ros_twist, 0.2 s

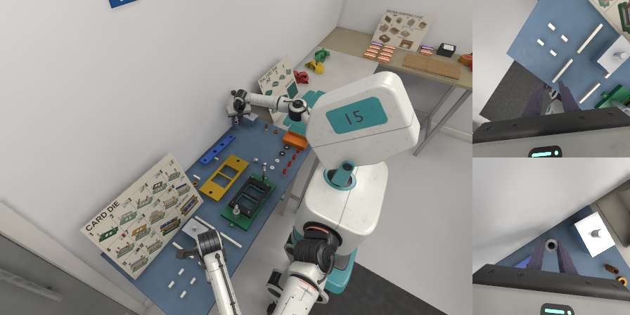R 694 -406 929, 23 -22 -95, -69 -73 0, 29. L 311 385 1001, 0 0 -100, 70 -71 0, 38. Base. Camera 126 569 1896, 33 -57 -75, -86 -51 2

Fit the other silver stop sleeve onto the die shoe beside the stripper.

right_twist: {linear: {x: 0.000, y: 0.000, z: 0.030}, angular: {x: 0.00, y: 0.00, z: 0.00}}
right_gripper: {position: 0.000}
left_twist: {linear: {x: 0.000, y: 0.000, z: 0.000}, angular: {x: 0.00, y: 0.00, z: 0.00}}
left_gripper: {position: 0.038}
cmd_vel: {linear: {x: 0.000, y: 0.000}, angular: {z: 0.00}}
